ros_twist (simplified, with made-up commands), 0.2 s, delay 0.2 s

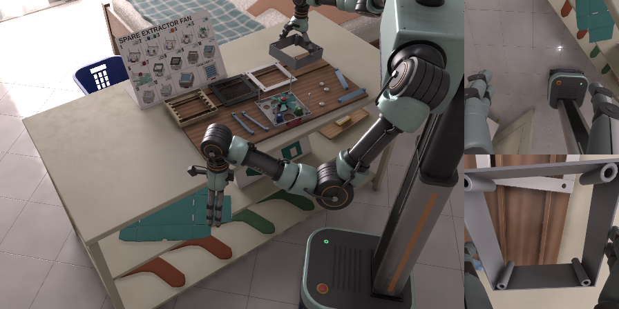R 395 -661 101, 4 5 -100, 77 -64 0, 126, tips 0 -93 133, 12 89 137, -12 89 137. L 510 317 194, 0 0 -100, 0 -100 0, 126, tips 0 75 145, 12 -74 147, -12 -74 147. Base. Camera 290 1102 1214, 16 -68 -71, -98 -21 -2

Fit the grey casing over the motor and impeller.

right_twist: {linear: {x: -0.003, y: -0.001, z: 0.001}, angular: {x: 0.00, y: 0.00, z: 0.00}}
right_gripper: {position: 0.126}
right_thumb: {thumb_x: 0.000, thumb_y: 0.000, thumb_z: 0.000}
right_index: {index_x: 0.000, index_y: 0.000, index_z: 0.000}
right_middle: {middle_x: 0.000, middle_y: 0.000, middle_z: 0.000}
left_twist: {linear: {x: -0.006, y: 0.001, z: 0.003}, angular: {x: 0.00, y: 0.00, z: 0.00}}
left_gripper: {position: 0.126}
left_thumb: {thumb_x: 0.000, thumb_y: 0.000, thumb_z: 0.000}
left_index: {index_x: 0.000, index_y: 0.000, index_z: 0.000}
left_middle: {middle_x: 0.000, middle_y: 0.000, middle_z: 0.000}
cmd_vel: {linear: {x: 0.139, y: 0.036}, angular: {z: -0.01}}
